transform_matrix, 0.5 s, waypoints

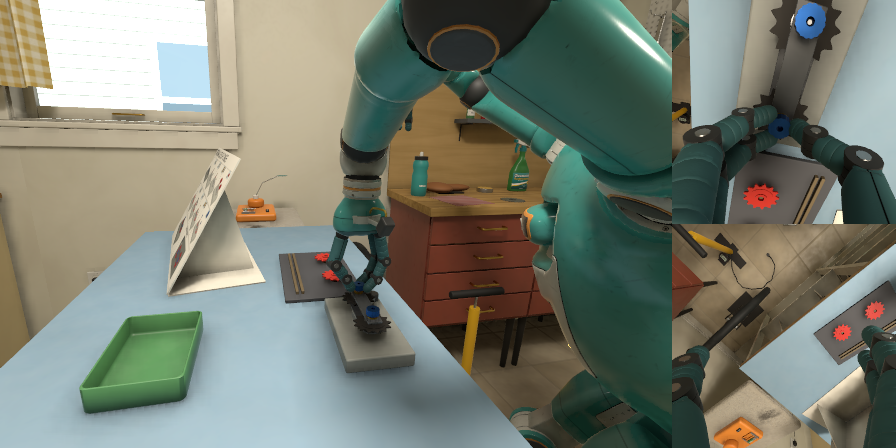R 478 -167 341, 0 0 -100, 0 100 0, 126, tips 0 -75 146, 12 74 147, -12 74 147. L 436 226 75, 1 0 -100, 67 74 0, 8, tips 0 12 145, 12 -14 147, -12 -13 146. Base. Camera 253 725 318, 40 -88 -26, -91 -42 3
right matrix: -1.000 0.000 0.003 0.478 0.000 1.000 0.002 -0.167 -0.003 0.002 -1.000 0.341; gripper: 0.126; thumb: 0.000 -0.075 0.146; index: 0.012 0.074 0.147; middle: -0.012 0.074 0.147
left matrix: -0.741 0.672 0.006 0.436 0.672 0.741 0.001 0.226 -0.004 0.005 -1.000 0.075; gripper: 0.008; thumb: 0.000 0.012 0.145; index: 0.012 -0.014 0.147; middle: -0.012 -0.013 0.146
base: 0.000 0.000 0.000

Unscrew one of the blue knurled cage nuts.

left matrix: -0.992 -0.123 0.008 0.433 -0.123 0.992 0.004 0.228 -0.009 0.003 -1.000 0.075; gripper: 0.000; thumb: 0.000 0.000 0.140; index: 0.012 -0.005 0.143; middle: -0.012 -0.005 0.143
